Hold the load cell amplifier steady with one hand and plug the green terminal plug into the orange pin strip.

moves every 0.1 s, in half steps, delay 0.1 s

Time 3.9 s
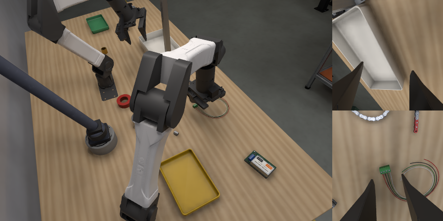C550 R519650384500600500577500564044 L462631456531593522406525524075

R499542493
R500540496497496501500
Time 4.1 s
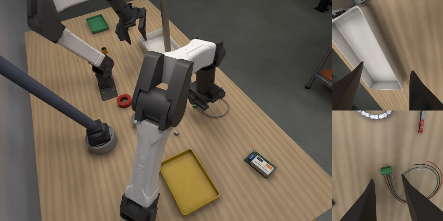C550 R518652383499600497574503567044 L462631456531593522406525523075

R500536496
R502526497
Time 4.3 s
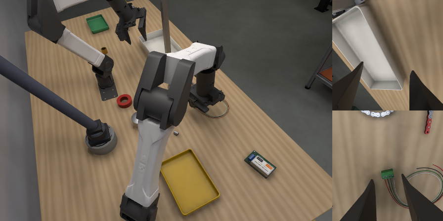C550 R518656383499600496574504568044 L462631456531593522406525524075

R503520495
R502514497
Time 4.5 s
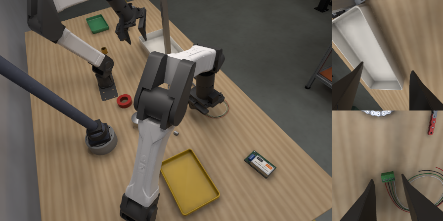C550 R518658383499600496573503568044 L462631456531593522406525524075

hold
hold
